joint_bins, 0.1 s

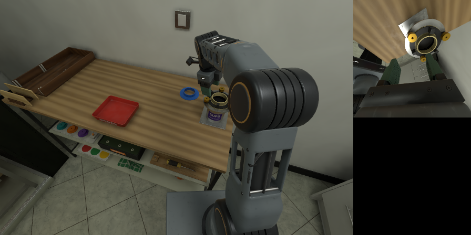R joints -6 19 88 -14 73 137, 533 3 239, 4 -22 -97, 79 -59 17, 60. Torso joints 477. Base. Head -2 50. Camera 17 164 661, 64 -2 -77, -4 -100 0

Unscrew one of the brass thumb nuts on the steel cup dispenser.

134 134 124 141 125 149 163 128 128 128 128 128 128
